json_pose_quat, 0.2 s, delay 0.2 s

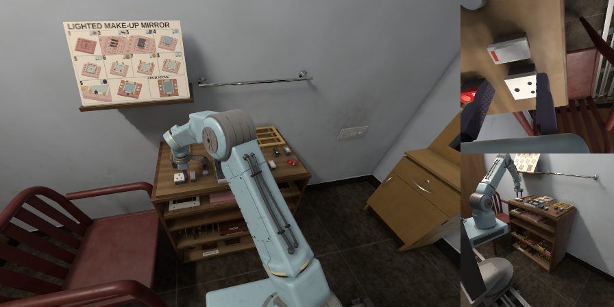R 594 258 863, 0 0 -100, -100 -2 0, 53. Base. Head -11 40. Camera 24 169 1437, 76 -14 -64, -19 -98 0
{"arm": {"position": [0.594, 0.258, 0.863], "rotation": [0.000, -0.715, 0.700, 0.001], "gripper": 0.053}, "base": [0.000, 0.000, 0.000], "head": [-0.186, 0.694]}

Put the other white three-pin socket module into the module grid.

{"arm": {"position": [0.595, 0.293, 0.861], "rotation": [0.001, -0.715, 0.700, 0.001]}, "head": [-0.189, 0.694]}
